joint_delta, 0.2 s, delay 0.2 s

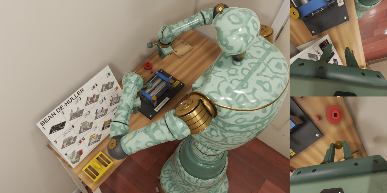R joints 72 34 -92 93 87 -91 19, 495 -182 79, 18 -8 -98, 93 -32 20, 24. L joints 46 46 -58 122 105 -126 -17, 359 205 124, 0 0 -100, -82 57 0, 40. Torso joints 434. Base. Camera -138 708 1286, 36 -42 -83, -76 -65 0

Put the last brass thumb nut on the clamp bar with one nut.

R527491474559555429198496 L540464437492487518930500 B500500500
